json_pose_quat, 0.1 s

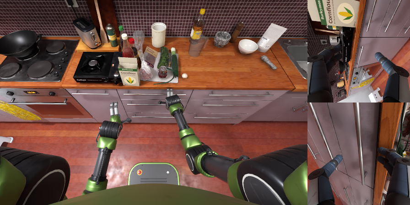R 647 -117 818, 85 -2 -53, 53 0 85, 85, tips 0 -49 146, 12 53 146, -12 53 146. L 458 224 961, 90 18 -40, -39 -8 -92, 79, tips 0 49 146, 12 -48 147, -12 -48 147. Base. Head 0 60. Camera 98 0 1682, 50 0 -87, 0 -100 0
{"right": {"position": [0.647, -0.117, 0.818], "rotation": [0.346, 0.624, 0.615, 0.337], "gripper": 0.085, "thumb": [0.000, -0.049, 0.146], "index": [0.012, 0.053, 0.146], "middle": [-0.012, 0.053, 0.146]}, "left": {"position": [0.458, 0.224, 0.961], "rotation": [0.423, -0.647, 0.531, -0.347], "gripper": 0.079, "thumb": [0.000, 0.049, 0.146], "index": [0.012, -0.048, 0.147], "middle": [-0.012, -0.048, 0.147]}, "base": [0.000, 0.000, 0.000], "head": [-0.001, 1.049]}

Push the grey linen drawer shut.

{"right": {"position": [0.637, -0.116, 0.835], "rotation": [0.348, 0.623, 0.612, 0.340], "gripper": 0.107, "index": [0.012, 0.075, 0.141], "middle": [-0.012, 0.074, 0.142]}, "left": {"position": [0.457, 0.224, 0.961], "gripper": 0.080}, "head": [0.001, 1.049]}
